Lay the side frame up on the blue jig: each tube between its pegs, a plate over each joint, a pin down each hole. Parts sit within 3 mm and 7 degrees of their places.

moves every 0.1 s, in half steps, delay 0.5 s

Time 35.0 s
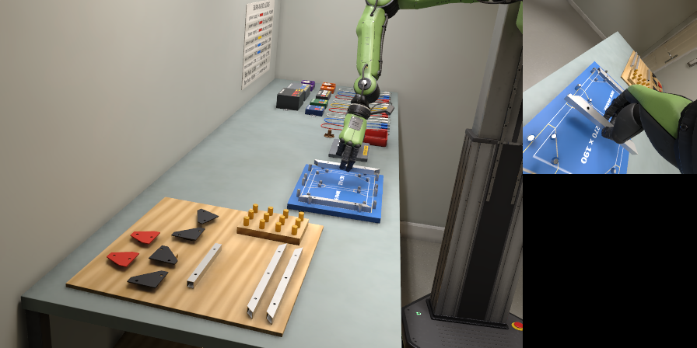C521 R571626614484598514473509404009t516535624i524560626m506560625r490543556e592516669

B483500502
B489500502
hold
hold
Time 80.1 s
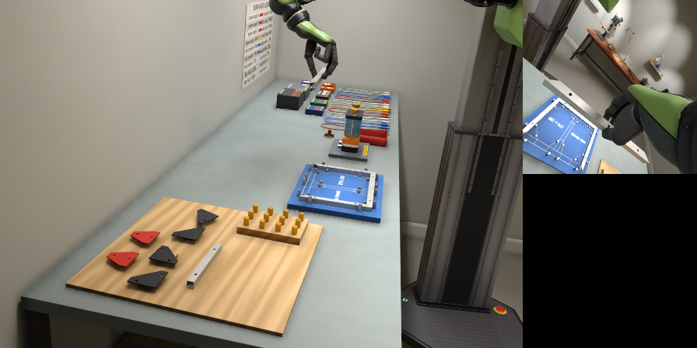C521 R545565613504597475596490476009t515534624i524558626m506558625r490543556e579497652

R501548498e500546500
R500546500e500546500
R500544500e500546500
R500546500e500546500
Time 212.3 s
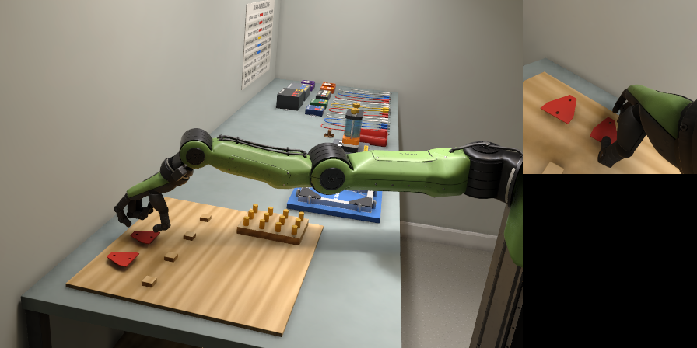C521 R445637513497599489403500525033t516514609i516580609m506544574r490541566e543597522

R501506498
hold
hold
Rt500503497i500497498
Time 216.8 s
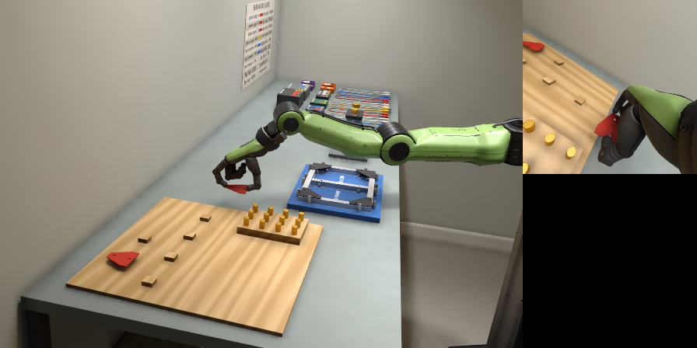C521 R496631565496599489402498520030t516516608i516578608m506544565r490542558e591598577

B434500508
B438499508
B442500507
B447500505
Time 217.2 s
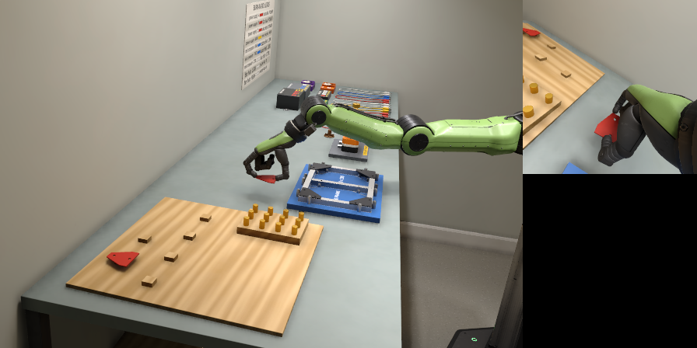C521 R515630585496599488401498517030t516516608i516578608m506544565r490542558e609598600

B453500505
B459500506
B465500504
B471500503
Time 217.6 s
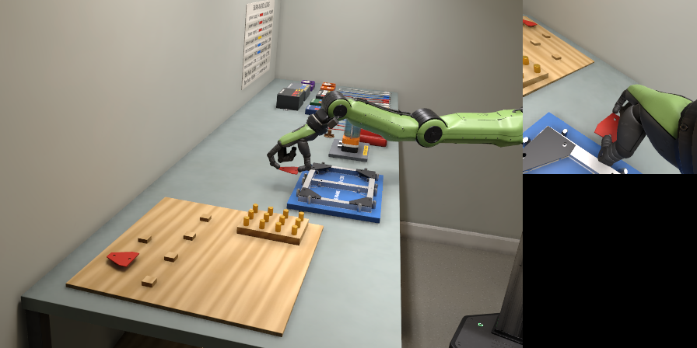C521 R530630602496599488401498515030t516516608i516578608m506544565r490542558e625598620

B478500503
B485500502
B492500501
hold
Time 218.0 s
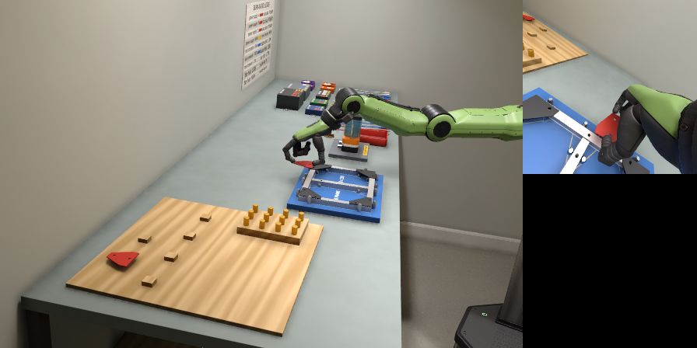C521 R541630616496599488401498514030t516516608i516578608m506544565r490542558e636598636

hold
hold
hold
hold
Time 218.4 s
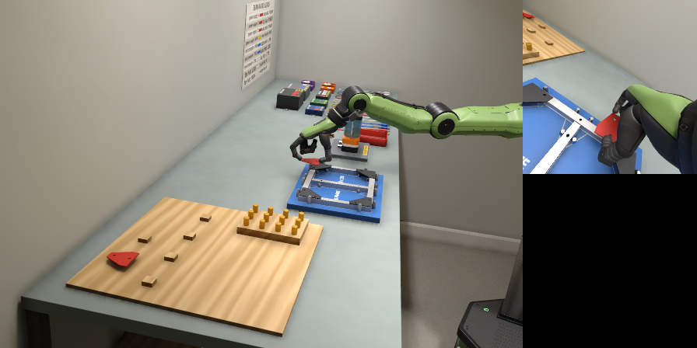C521 R546630622496599488401498513030t516516608i516578608m506544565r490542558e641598643

R509498489
R519496475503502499500
R533494462503504497500
R545494454503506497500
R558494448503506497500
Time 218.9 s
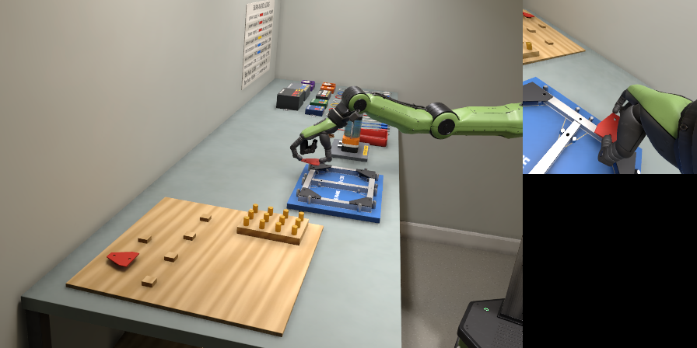C521 R546630622496599488401498513030t516516608i516578608m506544565r490542558e642598643

R570496447503506497500
R578498448501506498500
R581500451501506498500
R581504456
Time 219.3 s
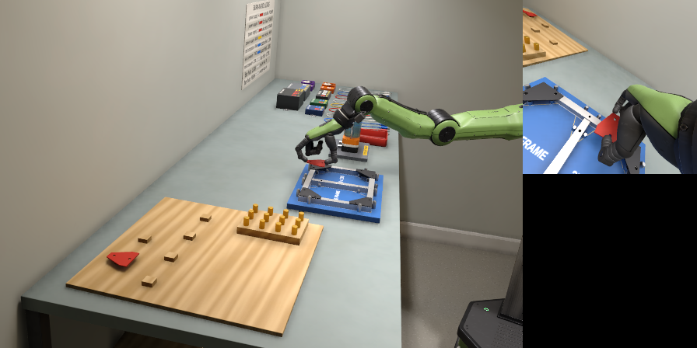C521 R550630616497599490401499515030t516516608i516578608m506544565r490542558e642603642

R579508461498504499500
R564516470
R543522479499502497500
R523520486
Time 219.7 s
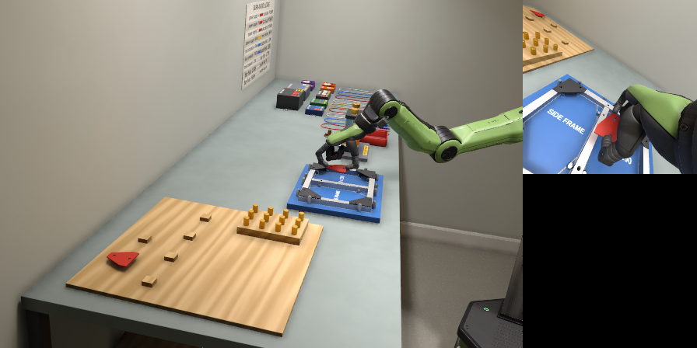C521 R565629605498600492402499520030t516516608i516578608m506544565r490542558e645615639

R512512492
R505506498
hold
hold
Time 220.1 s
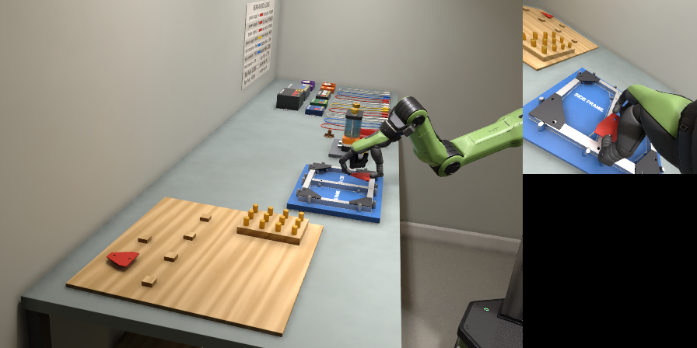C521 R579631598497600491402499522030t516516608i516578608m506544565r490542558e649626639

hold
hold
R500498500
hold
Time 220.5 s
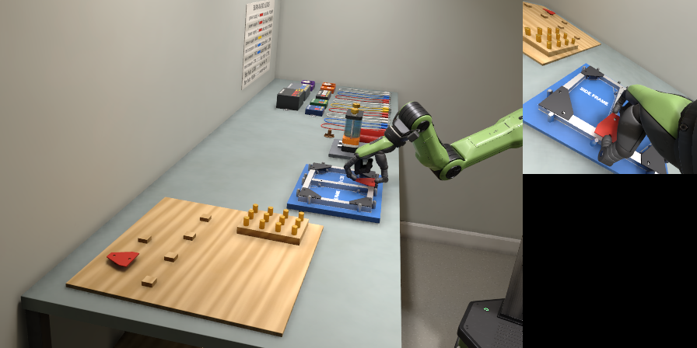C521 R582634597498600491403500522030t516516608i516578608m506544565r490542558e650629639

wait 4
R498500499
hold
hold
hold
R502506501502498501500
R501512503
R501516503503498499500
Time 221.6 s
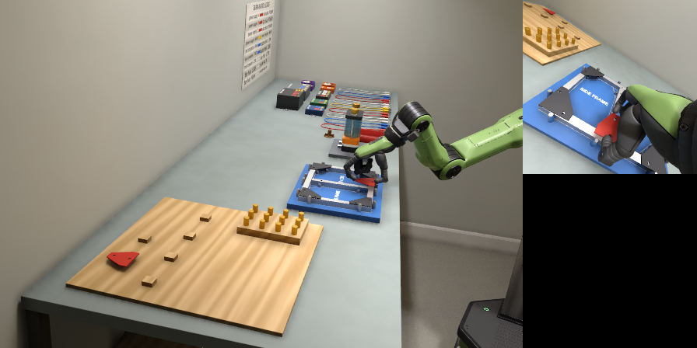C521 R582634597498600491402500522030t516516608i516578608m506544565r490542558e650628638

R500516500
R500514500
R500508500500500500500
hold
hold
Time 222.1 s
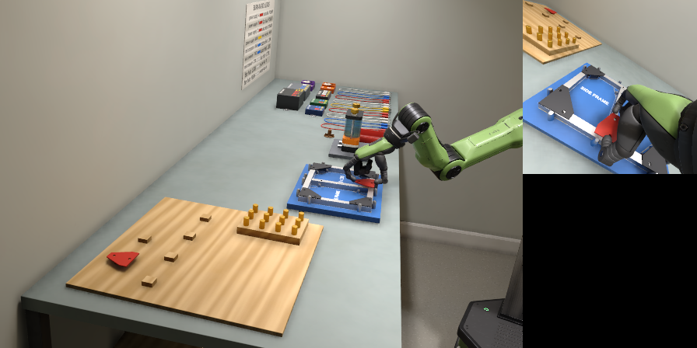C521 R582635597498600492402500521030t516516608i516578608m506544565r490542558e650629639

hold
R500496500t500502500i500498500
R500490500t501500500i500499500
R500482500t500498502i500502502
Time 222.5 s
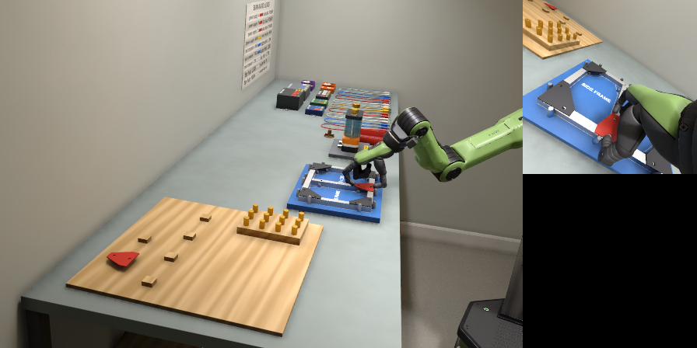C521 R581638597499600493402500521030t516516608i516578608m506544565r490542558e651630639

R500474500i499502503
R490470504t499498502m500500502r500500502
R476470510499500502500t500500499i500500499m500500505r500499504
R457474515497500501500m500500506r500499505
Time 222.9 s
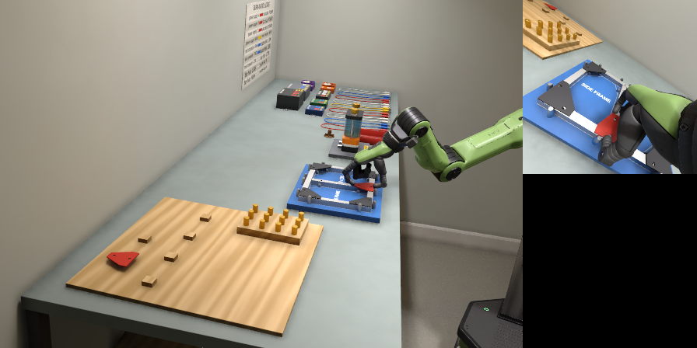C521 R581638597499600493402500521030t516516608i516578609m506544565r490542558e651630639

R438480520m500500505r500499505
R421488528498498499500m500500504
R414496536496498500500r500500502
R413500542495498502500r500500501
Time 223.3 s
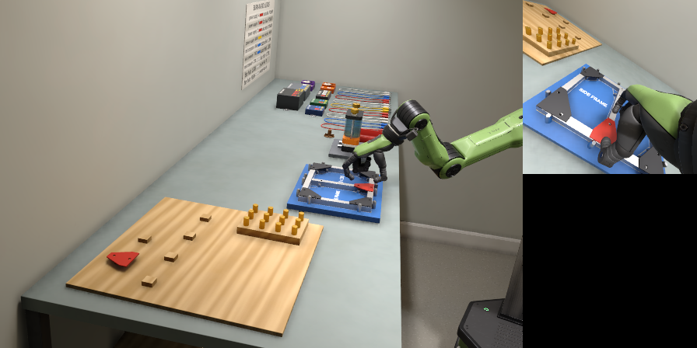C521 R580632598499600492402500521033t515513610i515580612m506544567r490542559e650627638

R419502544492498503500
R429504546491496505500
R439504548491496505500
R454504542491496505500
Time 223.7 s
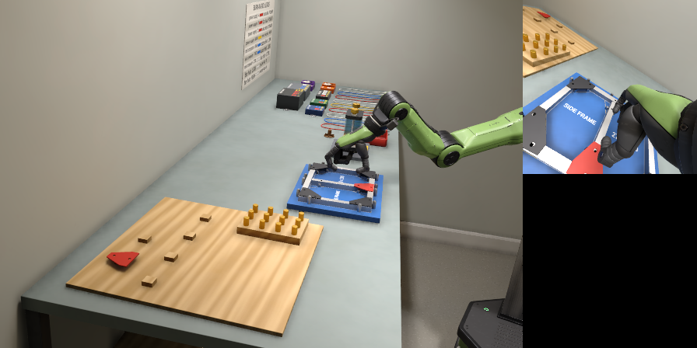C521 R567629603500600490402501520032t516514608i515580610m506543573r490540565e646618637

R470504531494498504500
R485502515497500503500
hold
hold
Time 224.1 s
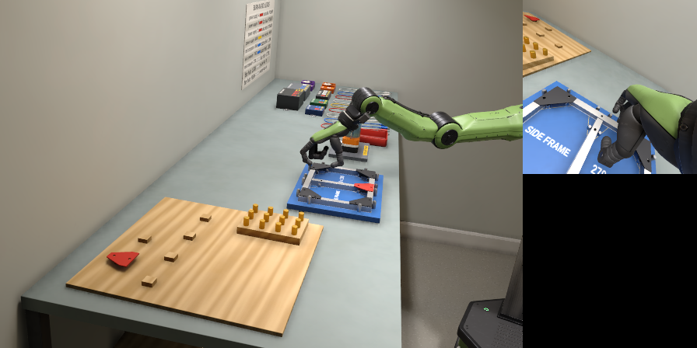C521 R551630612499599485402501517032t516514608i515580610m506543574r490540566e643604639

R500500500
hold
B503500500
B509500499
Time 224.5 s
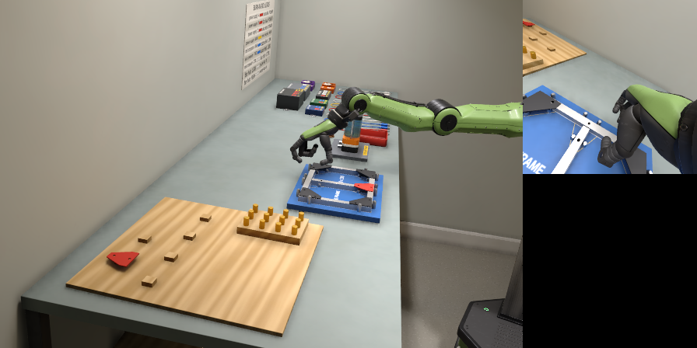C521 R545630617497598481401500516032t516514608i515580610m506543574r490540566e642595642

B515500499
B522500498
B528500498
B534500497
B539500497
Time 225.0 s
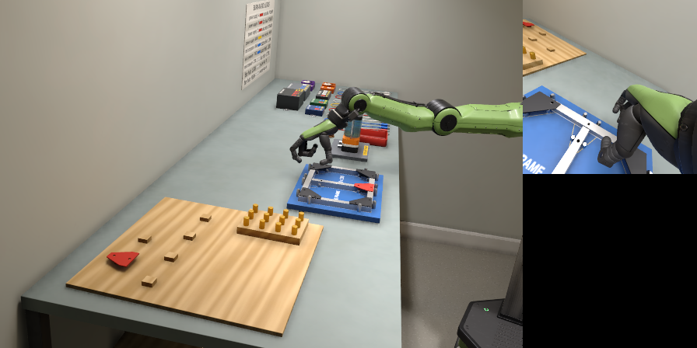C521 R545630617497598481401500516032t516514608i515580610m506543574r490540566e642595642

B545500497
B550500496
B555500496
B560500495
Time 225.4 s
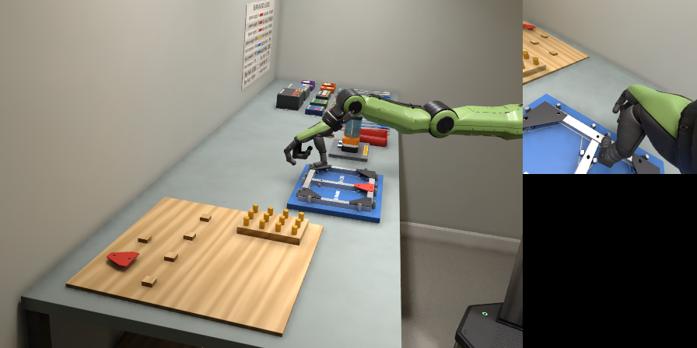C521 R540630610496598481401500517032t516514608i515580610m506543574r490540566e637595635

B563500495
B567500495
B570500495
B572499494
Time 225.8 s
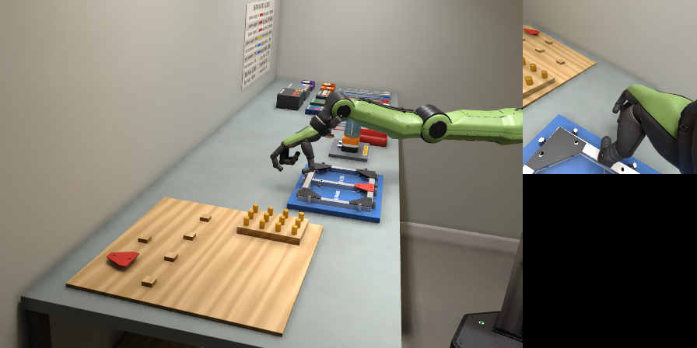C521 R529630595496598481402500518032t516514608i515580610m506543574r490540566e628595621

B574499494
B576499495
B577500496
B577500496
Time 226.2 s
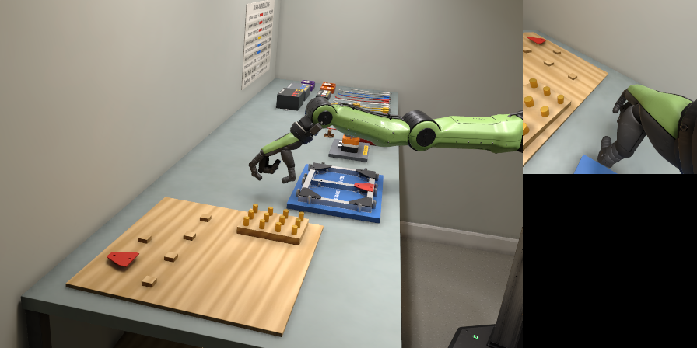C521 R514630576496598481402500519032t516514608i515580610m506543574r490540566e613595601

B577500495
B576499494
B575499494
B573499495
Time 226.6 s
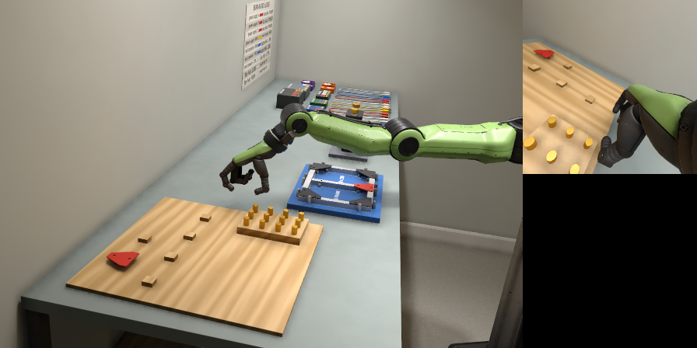C521 R496630554496598481402500521032t516514608i515580610m506543574r490540566e596595577

B571500496
B568500496
B565500496
B561500495
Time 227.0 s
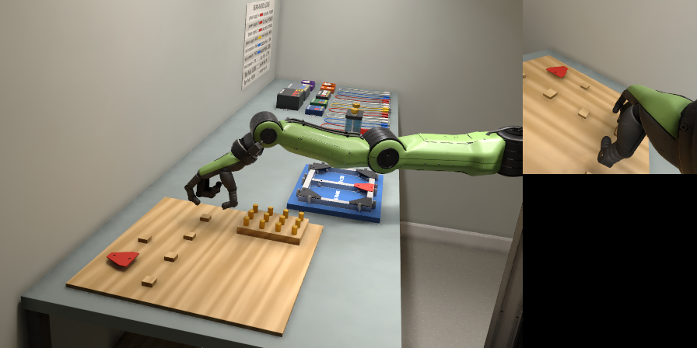C521 R478630531495598481403500522032t516514608i515580610m506543574r490540566e578595553

B556500496
B552500496
B547500496
B542500496
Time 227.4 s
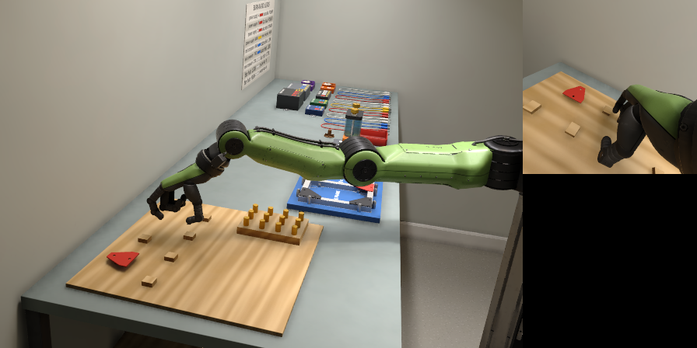C521 R460630510495598481403500523032t516514608i515580610m506543574r490540566e561595530

B536500497
B530500498
B524500498
B517500499
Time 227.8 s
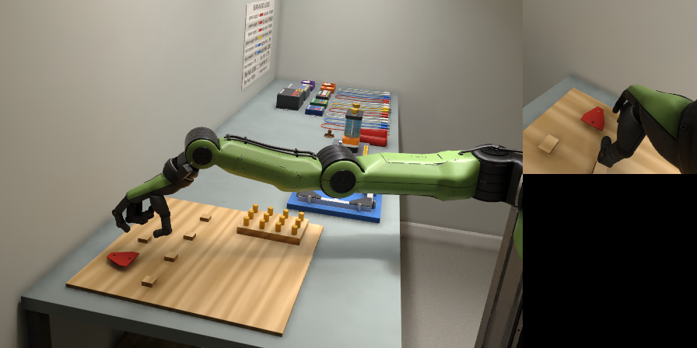C521 R447630494495598481403500524032t516514608i515580610m506543574r490540566e546595512

B511500499
hold
hold
hold
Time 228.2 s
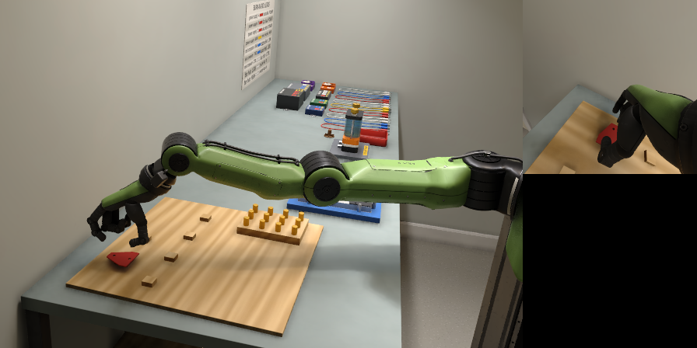C521 R438631484495598481403500525032t516514608i515580610m506543574r490540566e537595501

R502484512
R503470523501502498500
R507452540501504498500
R509444547502504501500
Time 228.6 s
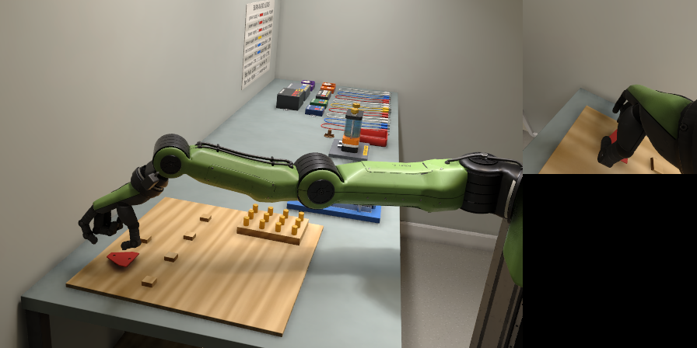C521 R435631482495598481403500526032t516514608i515580610m506543574r490540566e534595497

R509446545502504501500
R510458534
R507476520500502500500
hold
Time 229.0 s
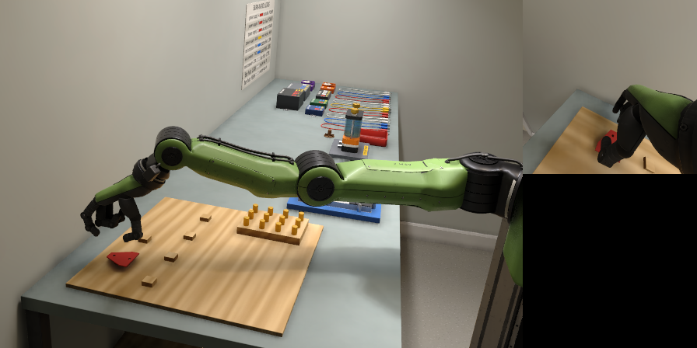C521 R436626485495598481404500526032t516514608i515580610m506543574r490540566e534594499

hold
hold
hold
R500508500e500510500
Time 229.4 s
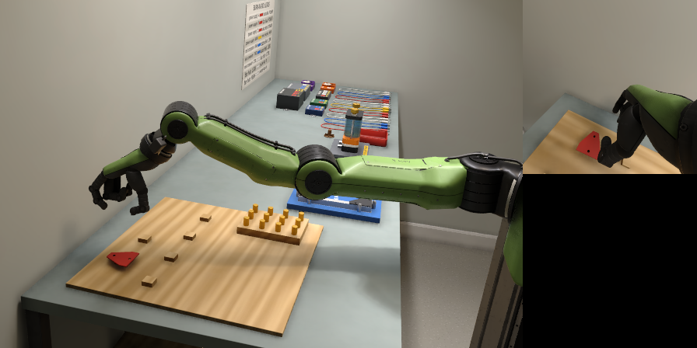C521 R438616493495598482404500529032t516514608i515580610m506543574r490540566e534593503

R500524500e500524500
R500542500e500540500
R500554500e500548500
R503560499e500552500
R503554499e500550500
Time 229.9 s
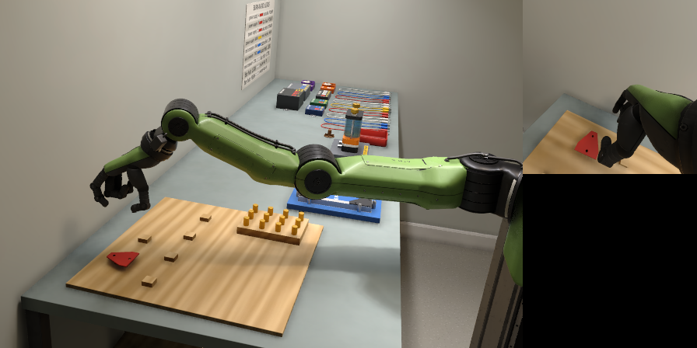C521 R438616494495598482404500529032t516514608i515580610m506543574r490540566e533593503

R503548499e500548500
R502542501e500546500
R502530501e500542500
R502514501
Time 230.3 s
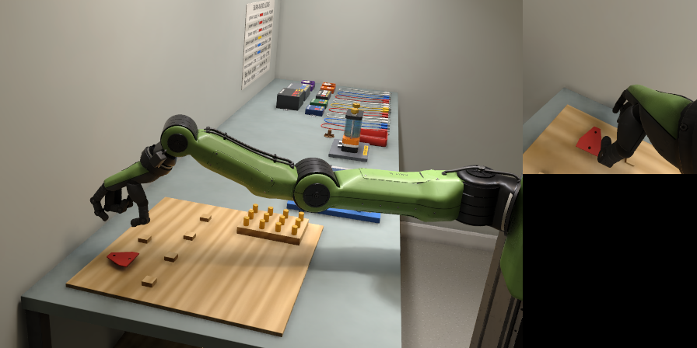C521 R437626494495598483404500529032t516514608i515580610m506543574r490540566e533600503

hold
hold
hold
hold
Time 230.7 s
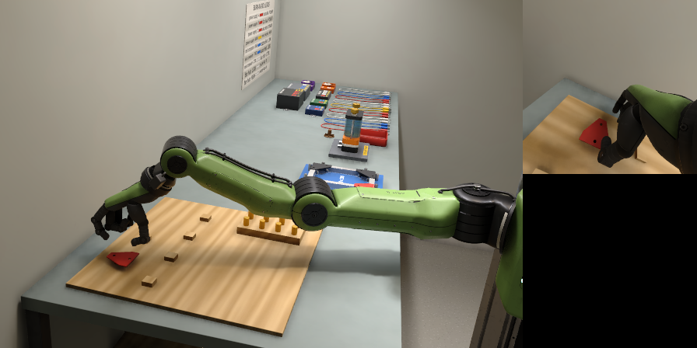C521 R438636494495598483404500529032t516514608i515580610m506543574r490540566e533610503

hold
hold
hold
hold
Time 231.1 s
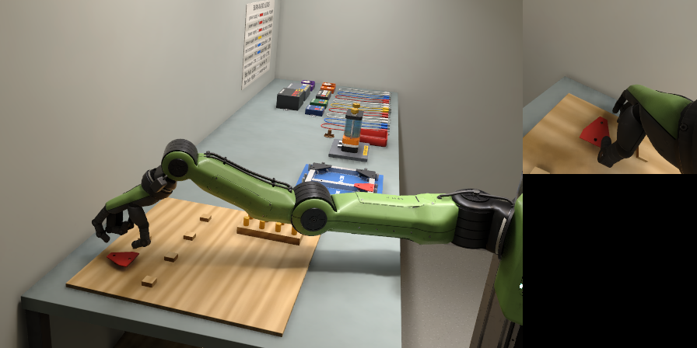C521 R438636494494598482404500529032t516514608i515580610m506543574r490540566e533613503

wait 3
R501504492
R502506486500498500500
R501508483
R502508484503498499500
R502510484503498499500
R502510484
R500512489
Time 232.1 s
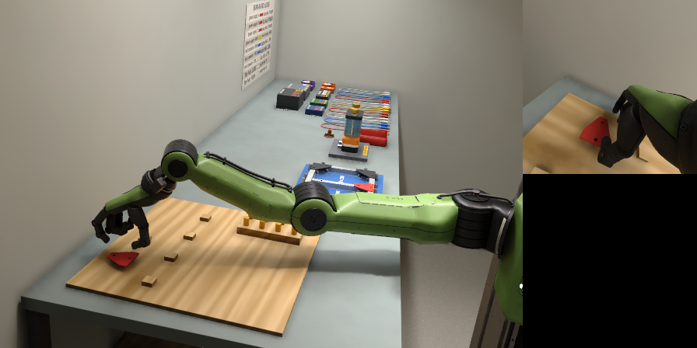C521 R438637493494598482404500529032t516514608i515580610m506543574r490540566e533613503

R500514496
R500512500501500498500
hold
hold
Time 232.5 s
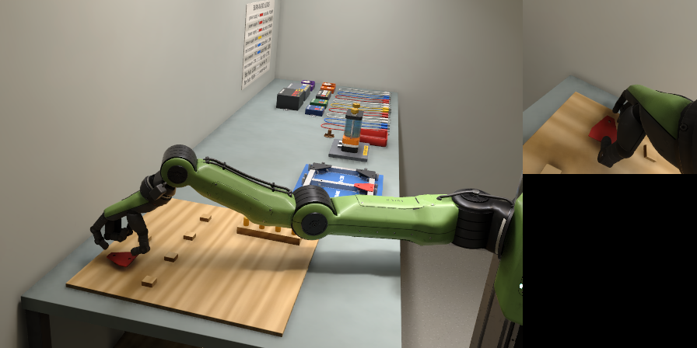C521 R438639490495598483404500527032t516514608i515580610m506543574r490540566e534615501

R500500500t501503498i501497498
Rt500503500i500497500
Rt500502498i500497498
Rt500502500i500498500
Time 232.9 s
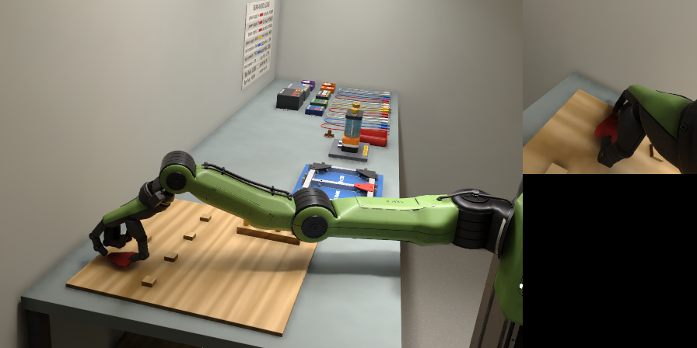C521 R438641489496599484404501527032t516514608i515580610m506543574r490540566e534615501

Rt500503499i501497499m500500497r500500497
Rt500503500
Rm500500497r500500497
Rm500500497r500500497
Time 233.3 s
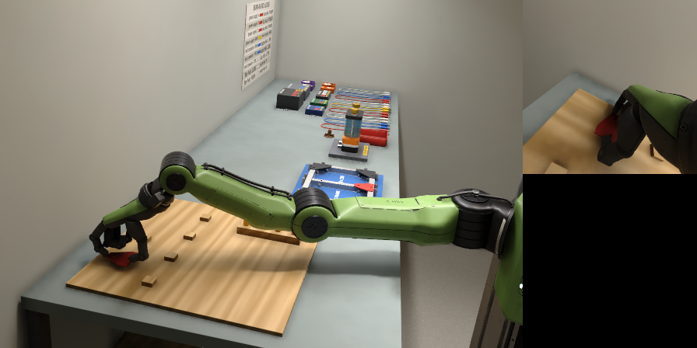C521 R438641489496599484404501527030t516516608i516578609m506543574r490540566e534615501

R501498498
R501490498m500500497r500501497
R502480501499500502500
R502470501498498504500m500500497
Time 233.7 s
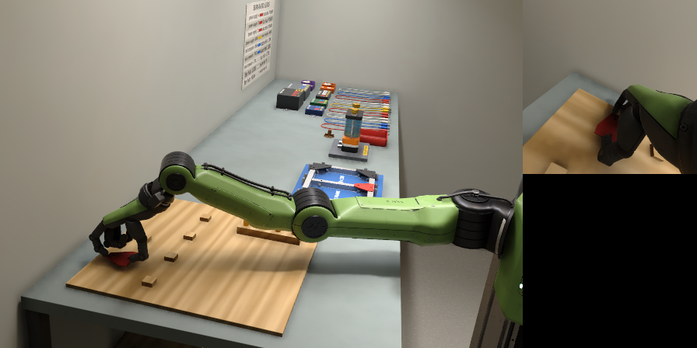C521 R438642489496599484404501527030t516516608i516578609m506543571r490540563e534615501

R502464501498498506500
R500458500498498506500
R502460501496498505500
R502474501
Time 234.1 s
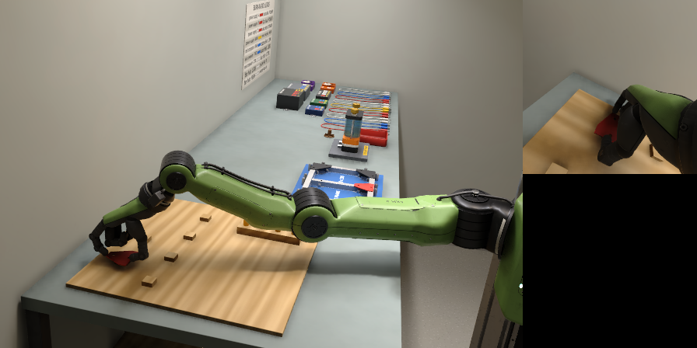C521 R438640488496599484404500527030t516516608i516578609m506544568r490541560e534615501

hold
R500498500
hold
R500498500
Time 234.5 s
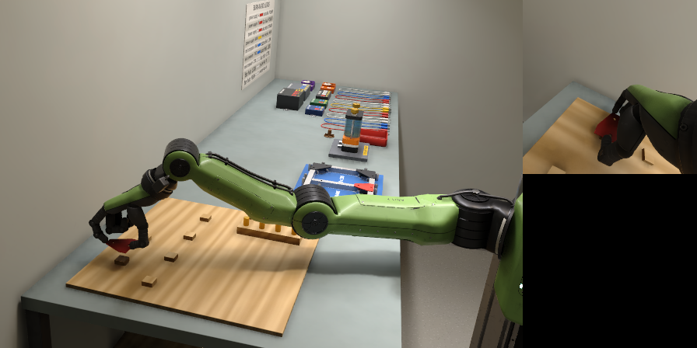C521 R438633489492598482403497526030t516516608i516578609m506544565r490541559e534614501

R500494500e500496500
R500482500e500484500
R500470500e500470500
R500458500e500460500
R500448500e500454500
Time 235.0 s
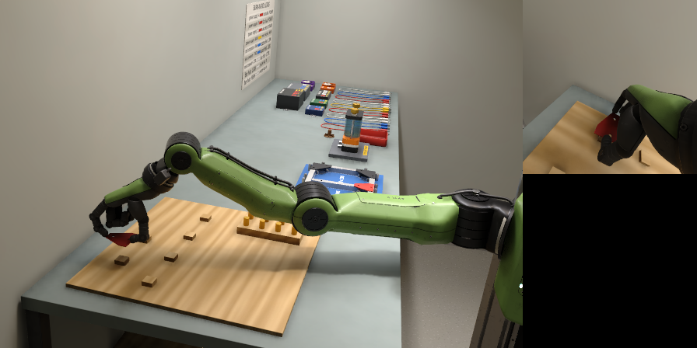C521 R438630489492598481403497526030t516516608i516578609m506544565r490541559e534612501

R501438498e500450500
R501444498e500452500
R498450499e500454500
R498454499e500454500
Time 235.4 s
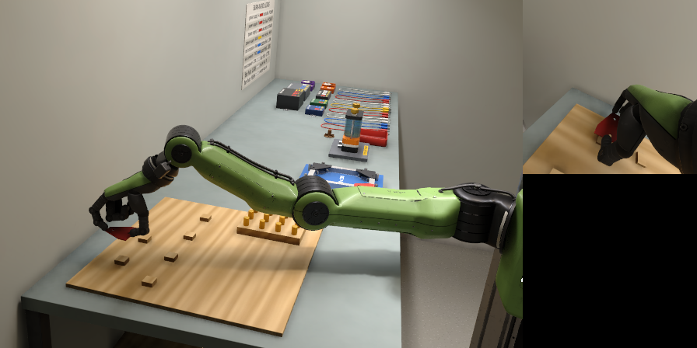C521 R438626489492598481403497526030t516516608i516578609m506544565r490541559e534609501

R498450499e500454500
R498452499e500454500
R498452499e500454500
R498452499e500454500
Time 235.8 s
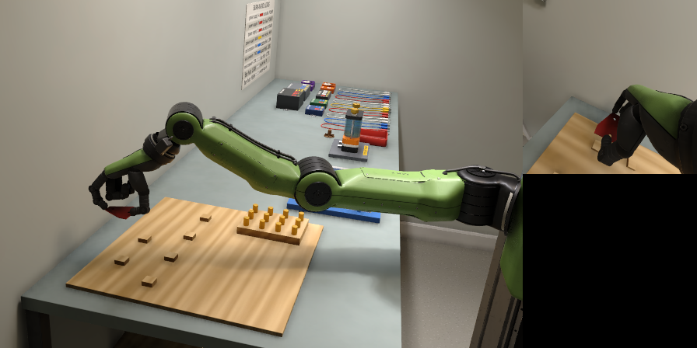C521 R439614489492598481403497526030t516516608i516578609m506544565r490541559e534598501

R500452500e500456500
R500452500e500456500
R498450499e500454500
R498454499e500454500
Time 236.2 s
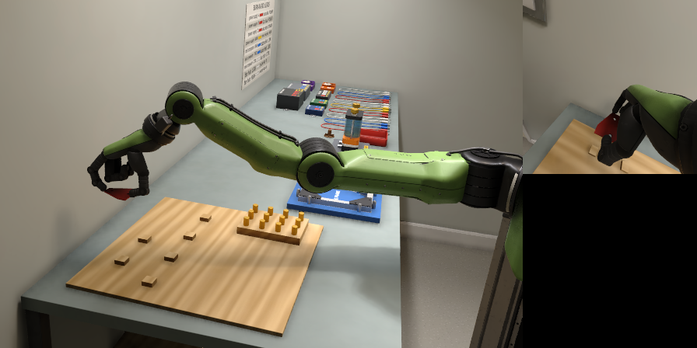C521 R438605489492598481403497526030t516516608i516578609m506544565r490541559e534588501

R498462499e500458500
R500476500e500470500
R501488498
R501498498500500500500
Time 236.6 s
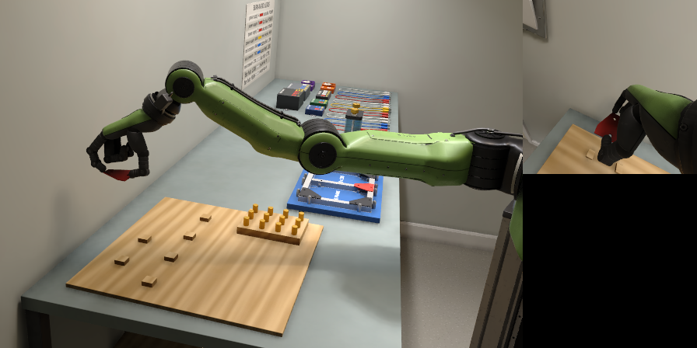C521 R438595489492598481403497526030t516516608i516578609m506544565r490541559e534579501

hold
hold
R502498501
R500500500502500501500
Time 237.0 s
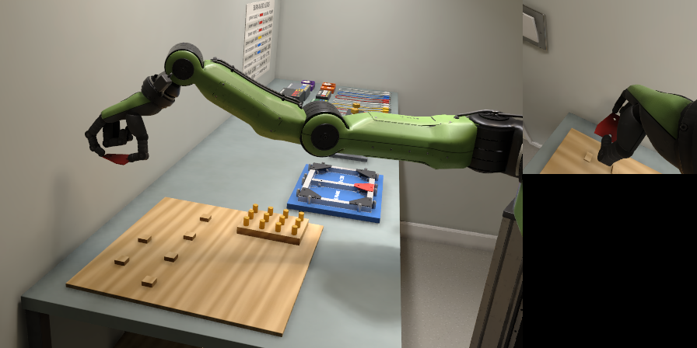C521 R438588489492598481403497526030t516516608i516578609m506544565r490541559e534570501

R499510491505500504500
R501524481510502506500
R503542471516502513500
R509556467523500518500
R518570466523498523500
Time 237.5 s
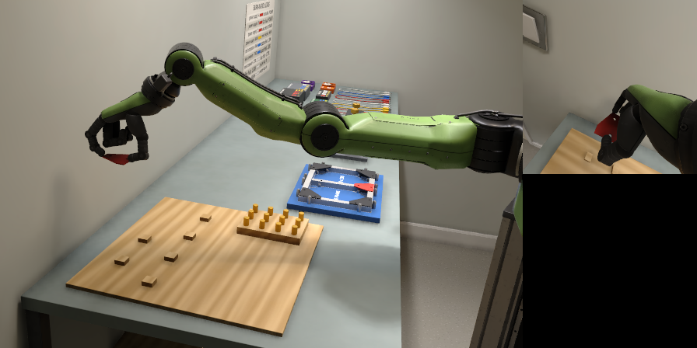C521 R438588489492598481403497526030t516516608i516578609m506544565r490541559e534570501

R529576471522496526500
R537580479518492529500
R542578487516488528500
R544570492514484530500
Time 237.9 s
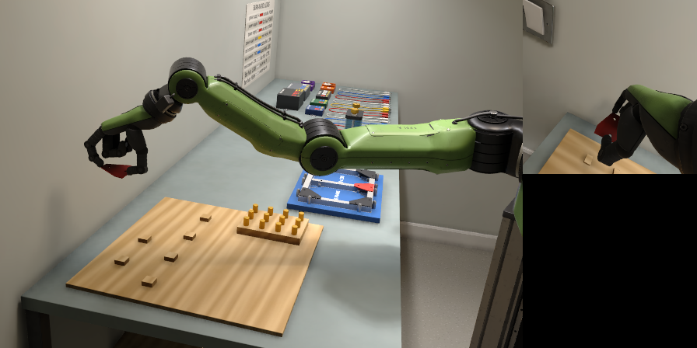C521 R438594485485598490404488526030t516516608i516578609m506544565r490541559e534578500

R544562499510480528500t501504499i499497499m500501500r500501499
R542552502506476526500
R539542505505474524500
R532534511505470519500
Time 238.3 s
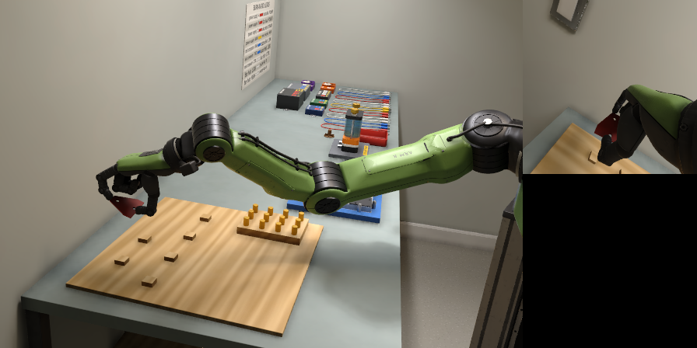C521 R444610480466594504408466519030t516516608i516578609m506544565r490541559e539603507

R525524519506468518500
R517514522505466513500
R509506519507464505500
R506504507508464497500
